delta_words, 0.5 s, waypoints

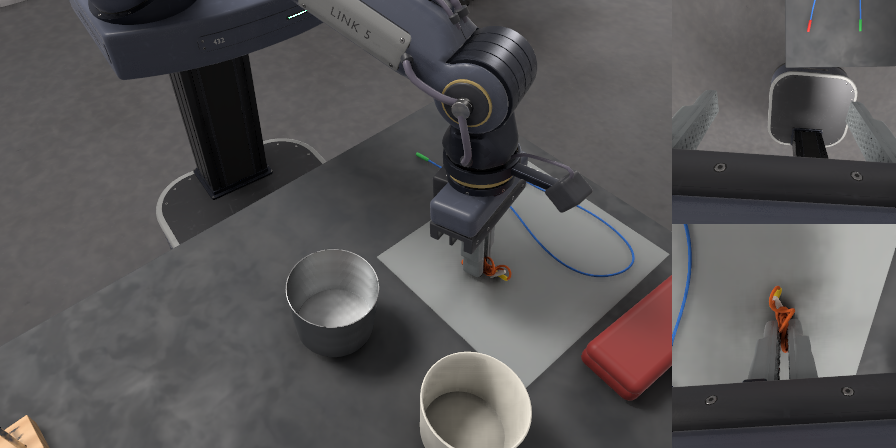R 143 494 361, 12 99 -10, -63 0 -78, 7. L 190 259 662, 0 100 0, -84 0 -54, 110. Camera 513, -2 77 64, 100 3 0

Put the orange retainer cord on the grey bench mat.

R right 0 open 37 L right 0 tipaway 0
